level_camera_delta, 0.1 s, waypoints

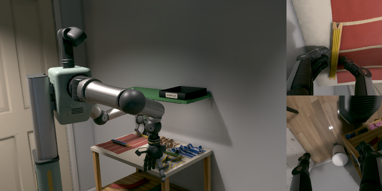R 22 623 1340, 0 100 0, -41 0 91, 126, tips 0 -75 145, 23 74 147, 0 74 147, -23 74 147. L -48 679 2145, 0 100 0, -83 0 -56, 31, tips 0 25 145, 23 -24 146, 0 -24 146, -23 -24 147. Base. Camera 701, -1 18 98, 100 6 0

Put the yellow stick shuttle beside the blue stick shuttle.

R500500500500500500500 L500505500501500499499t500500500i500500500m500501500r500501499
